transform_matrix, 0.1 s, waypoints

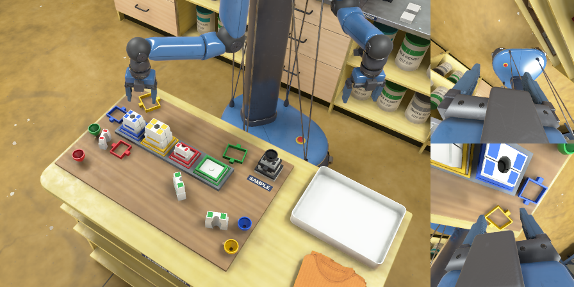R 111 -557 91, -4 -9 -100, -30 -95 10, 75. L 330 172 107, 0 0 -100, -19 -98 0, 94. Base. Camera 1173 -580 1188, -58 16 -80, 27 96 0
right matrix: 0.952 -0.303 -0.044 0.111 -0.306 -0.948 -0.087 -0.557 -0.016 0.097 -0.995 0.091; gripper: 0.075
left matrix: 0.981 -0.192 0.002 0.330 -0.192 -0.981 0.002 0.172 0.002 -0.002 -1.000 0.107; gripper: 0.094
base: 0.000 0.000 0.000

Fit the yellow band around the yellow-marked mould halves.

right matrix: 0.970 0.053 -0.238 0.065 0.043 -0.998 -0.048 -0.540 -0.240 0.037 -0.970 0.059
left matrix: 0.982 -0.186 -0.001 0.330 -0.186 -0.982 -0.001 0.172 -0.001 0.001 -1.000 0.107
